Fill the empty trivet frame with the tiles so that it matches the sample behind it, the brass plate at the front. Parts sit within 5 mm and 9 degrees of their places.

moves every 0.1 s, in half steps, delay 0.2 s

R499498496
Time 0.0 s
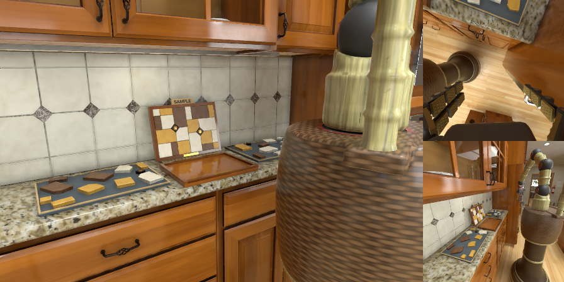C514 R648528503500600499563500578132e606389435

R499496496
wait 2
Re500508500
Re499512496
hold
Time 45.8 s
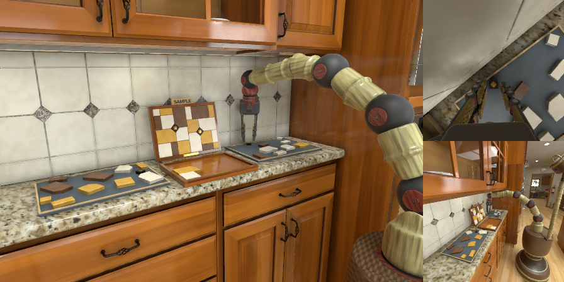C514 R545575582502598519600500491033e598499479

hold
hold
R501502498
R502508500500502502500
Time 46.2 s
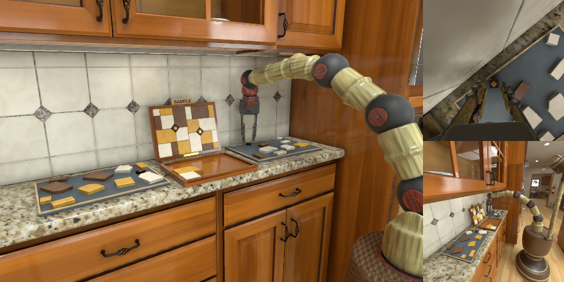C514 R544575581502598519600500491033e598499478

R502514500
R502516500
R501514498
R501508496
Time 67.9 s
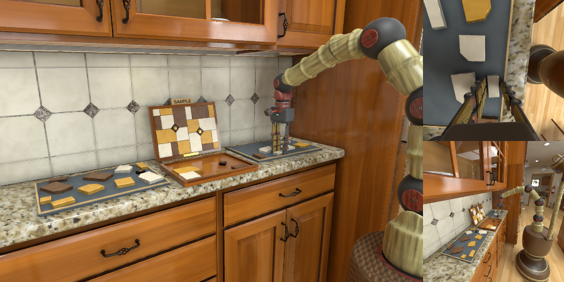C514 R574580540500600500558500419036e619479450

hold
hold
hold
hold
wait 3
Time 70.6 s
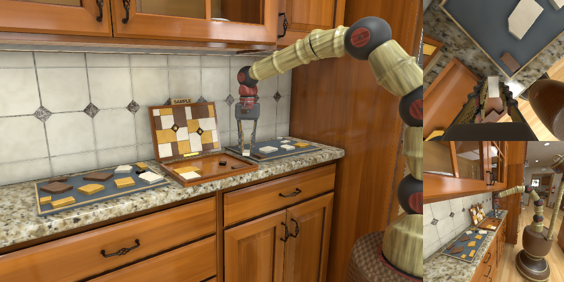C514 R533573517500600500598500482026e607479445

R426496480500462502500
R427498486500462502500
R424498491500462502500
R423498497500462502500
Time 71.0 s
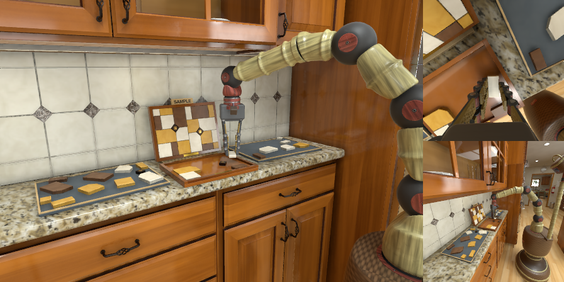C514 R518573512500600500600500510026e598482446

R425498503499462502500
R432498508499466502500
R439498512500470502500
R451498511502474501500
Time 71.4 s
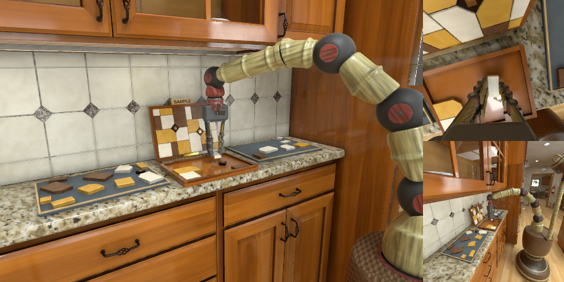C514 R502573512500600499593500536026e588488450

R463498511500480500500
R477498507500486500500
R489500505500492502500
hold
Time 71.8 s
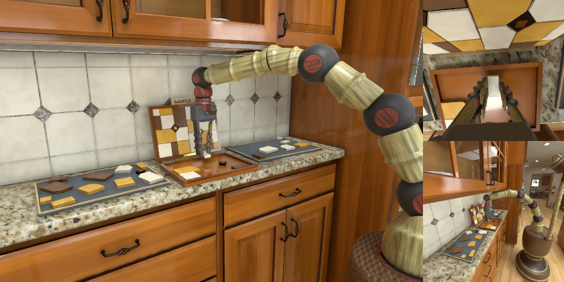C514 R492574514500600499586500551026e579494454

R502496500
hold
hold
hold
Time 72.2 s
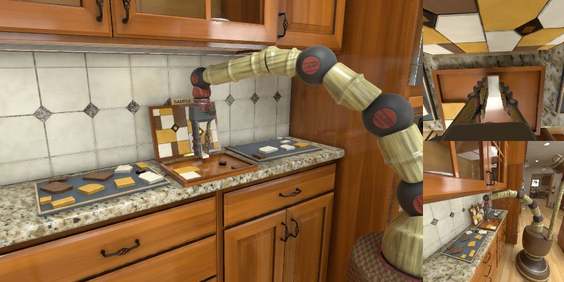C514 R491574515499600500585501553026e578495454

hold
R504496501
R507496503
hold
hold
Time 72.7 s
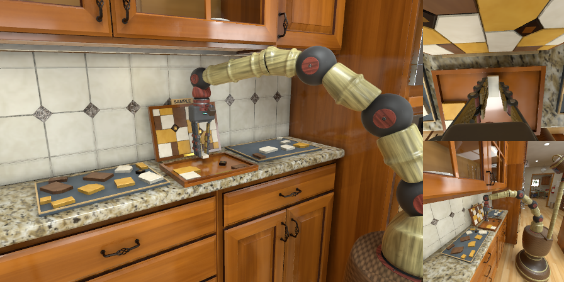C514 R491574515499600500585501553026e578495455

hold
R502498500
R502502500
R502504500
R502508500
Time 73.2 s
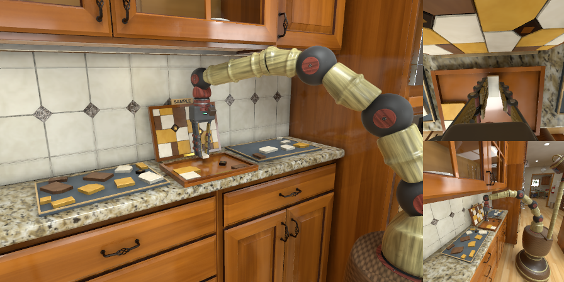C514 R491574515499600500585501553026e578495455

R502512501
R502516501
R500514502
R500508502
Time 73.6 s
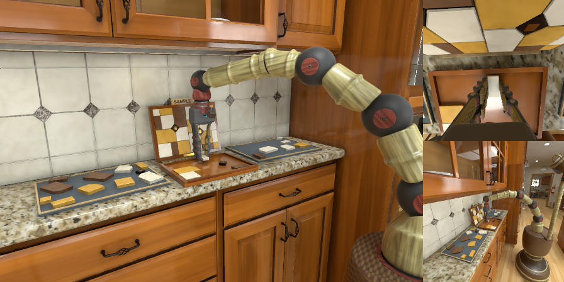C514 R491577515499600500585501553026e577496455

hold
hold
hold
R504496501500500500510
R504496501500500500507
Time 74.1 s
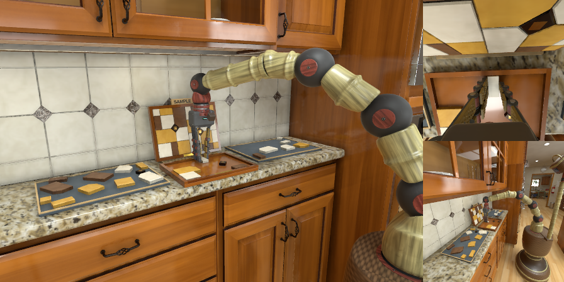C514 R490579515499600500585501553026e577496455

hold
R502496500
hold
hold
R504490499
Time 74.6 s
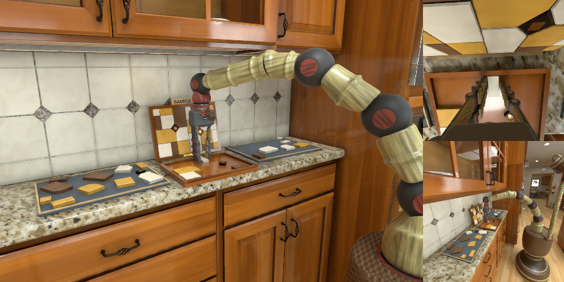C514 R490579515499600500585501553033e577496455

R504478499
R508472500500498500500
R516478498
R533486499500496500500
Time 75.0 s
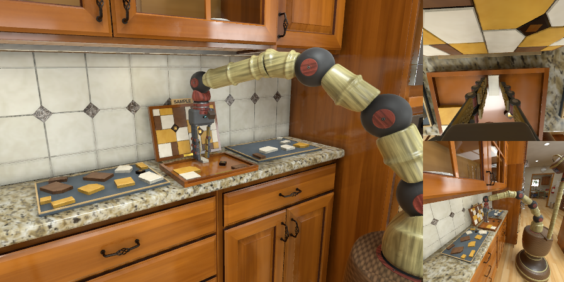C514 R490577515499600500585500553033e577496455

R551490500500494500500
R575492505502492501500
R595496511502490501500
R607496520502488501500
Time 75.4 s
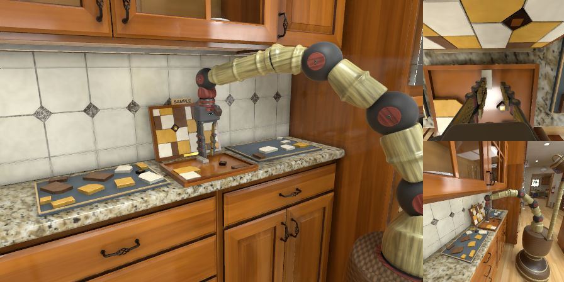C514 R497575515499600500583500556033e581492453

R611496534500486500500
R607498547502486500500
R602498558502486500500
R596498568502486501500
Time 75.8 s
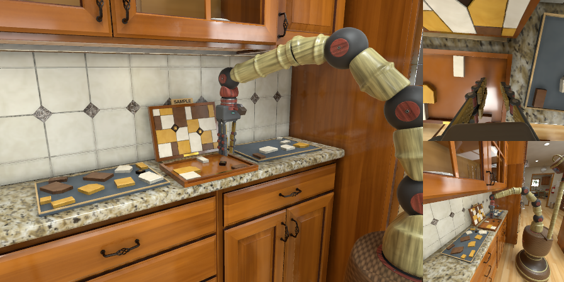C514 R519574520498600501578501563033e595484450

R589496576502486501500
R583496583502486500500
R578496587502486500500
R573498592502486500500
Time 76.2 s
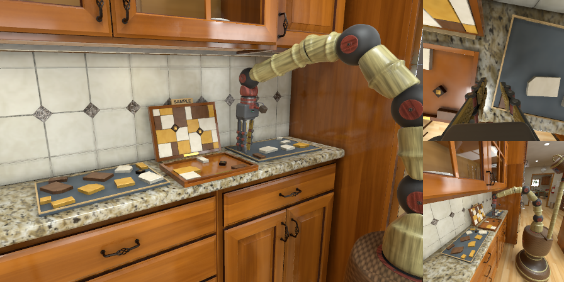C514 R537575534496600502571501570033e604482452

R569498593504486501500
R565496596504486501500
R563496596504486501500
R561496597502486501503
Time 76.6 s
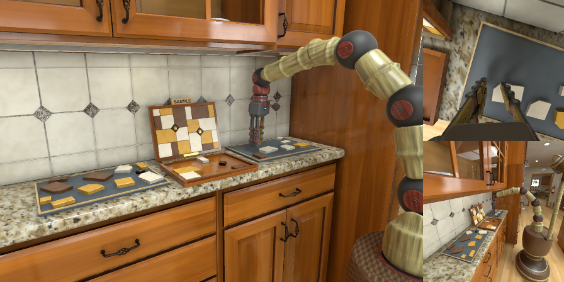C514 R552575553495600503564501577033e608485461

R559498597502486501500
R559496597504486501500
R561498597504486501500
R563496594504488501500
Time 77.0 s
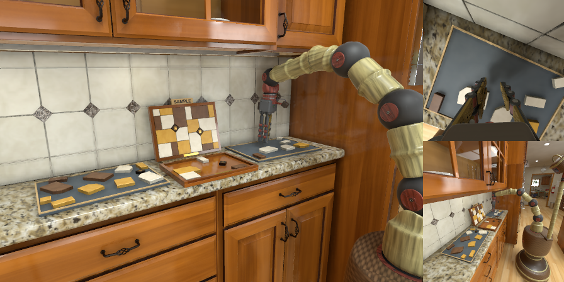C514 R564575574493600503555502583033e610491474

R565498594502488501500
R563496586502486501500
R563496578502488501500
R556496563504490501500
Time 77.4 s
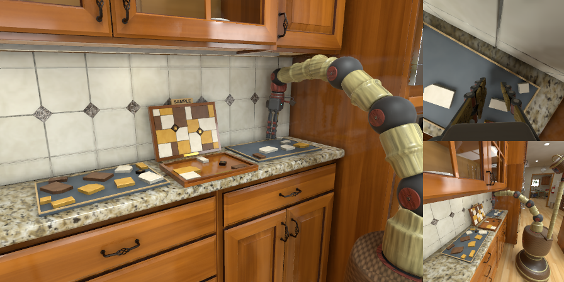C514 R577575594492600503547501588036e613501489

R546498549504492501500
R534498531502494501500
R521500518502496500500
R512502507
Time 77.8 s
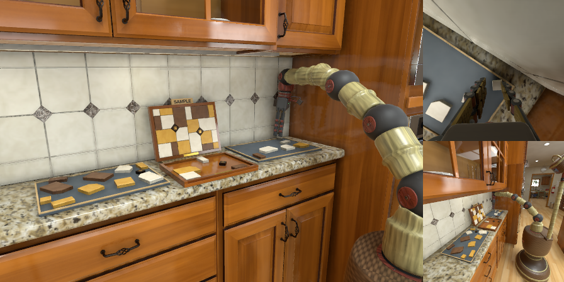C514 R588575606490599504541501591036e618511500

hold
R501496496500500500500
hold
hold
